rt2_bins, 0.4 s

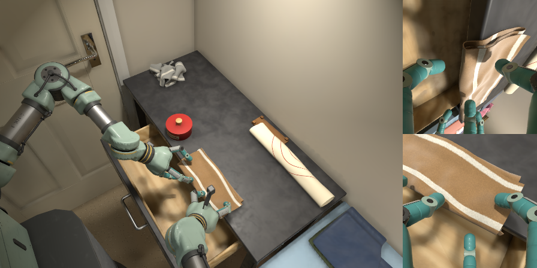R 582 -64 860, 60 36 -71, 14 -92 -36, 74, tips 0 -46 147, 39 22 147, -39 22 147. L 577 90 855, 61 -35 -71, 74 57 36, 74, tips 0 45 147, 39 -23 147, -39 -22 147. Base. Camera 336 -356 1732, 34 50 -80, 84 -55 2

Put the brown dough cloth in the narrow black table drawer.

0 140 129 129 128 128 128 109 128 126 128 130 129 128 126 130 128 139 127 128 128 128 128 109 128 131 128 129 127 128 126 127 128 128 128 128
